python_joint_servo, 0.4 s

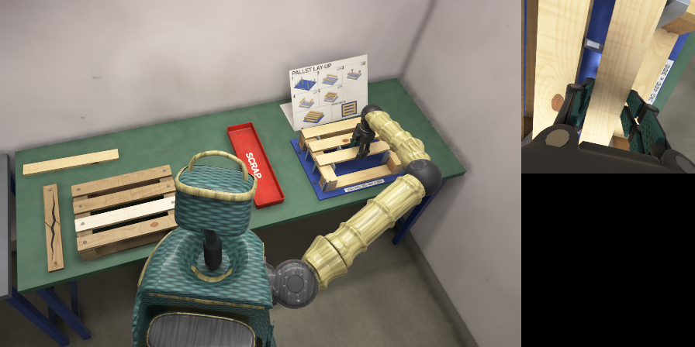R joints 112 48 42 74 -66 -66 -100, 856 -518 114, 0 -1 -100, -91 -42 1, 54. Torso joints 722. Base. Camera -395 -92 1568, 59 0 -81, 10 -99 7
arm.servo_j([1.952, 0.840, 0.738, 1.293, -1.158, -1.153, -1.743])
arm.gripper.move(0.054)
torso.move(0.722)
base.move(0.000, 0.000, 0.000)

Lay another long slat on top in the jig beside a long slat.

arm.servo_j([1.953, 0.840, 0.738, 1.294, -1.158, -1.154, -1.742])
arm.gripper.move(0.068)
